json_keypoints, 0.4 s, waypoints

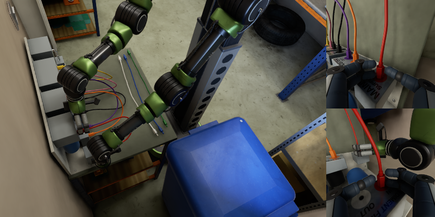R 649 234 241, 10 62 -78, -3 79 62, 18, tips 0 -18 130, 12 17 131, -12 17 130. L 613 256 46, 0 -60 -80, 2 80 -60, 18, tips 0 18 130, 12 -17 130, -12 -17 130. Base. Camera 640 678 1084, -33 -42 -84, -89 43 14
{"right": {"points": [636.1, 160.3, 334.7, 649.2, 219.0, 229.1, 647.8, 249.2, 252.7], "thumb": [0.0, -18.5, 129.5], "index": [11.5, 17.0, 130.7], "middle": [-11.5, 17.0, 130.4]}, "left": {"points": [612.9, 328.9, 141.7, 613.1, 271.4, 34.7, 612.4, 241.4, 57.4], "thumb": [0.0, 18.0, 129.6], "index": [11.5, -16.7, 130.4], "middle": [-11.5, -16.6, 130.3]}, "base": [0.0, 0.0, 0.000]}

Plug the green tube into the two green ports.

{"right": {"points": [630.6, 153.3, 343.8, 643.6, 212.6, 238.6, 642.3, 241.7, 261.3], "thumb": [0.0, -17.3, 129.1], "index": [11.5, 17.2, 130.9], "middle": [-11.5, 16.9, 130.5]}, "left": {"points": [610.4, 333.5, 148.5, 610.6, 275.8, 41.7, 609.9, 246.2, 64.1], "thumb": [0.0, 18.2, 129.8], "index": [11.5, -16.9, 131.1], "middle": [-11.5, -16.4, 130.8]}, "base": [0.0, 0.5, 0.000]}
